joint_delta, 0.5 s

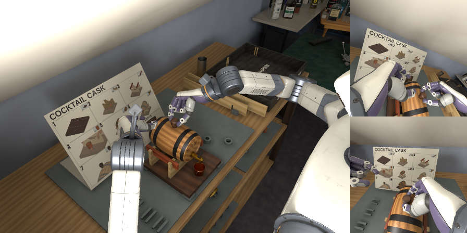R joints 58 47 -53 121 51 -68 85, 548 -82 1037, 6 60 -80, 99 -12 -1, 11, tips 15 29 124, 15 66 125, 7 45 63, -10 43 56, -22 42 51. L joints 44 32 -32 116 54 -61 84, 566 28 1101, 4 -90 -43, -99 -9 9, 19, tips 15 -24 125, 15 -71 125, 6 -44 74, -10 -41 66, -21 -39 60. Torso joints 693. Camera 118 442 1653, 48 -58 -66, -77 -63 0

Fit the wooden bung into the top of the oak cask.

R487501496499488510500489t500516495i503484495m500500500r500500500l501499500 L500500500500500500500501t500500500i500500500m500500500r500500500l500500500
